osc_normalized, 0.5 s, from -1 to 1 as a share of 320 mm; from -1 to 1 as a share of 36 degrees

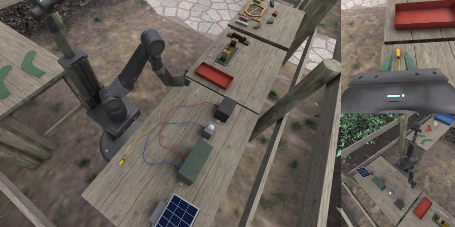R 316 541 68, -3 75 -66, 100 4 0, 34. Base. Camera 667 -315 1087, -24 44 -86, 83 56 5

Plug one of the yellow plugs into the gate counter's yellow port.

[-0.009, 0.084, -0.121, 0.000, 0.000, 0.000, 0.39, 0.000, 0.000, 0.000]
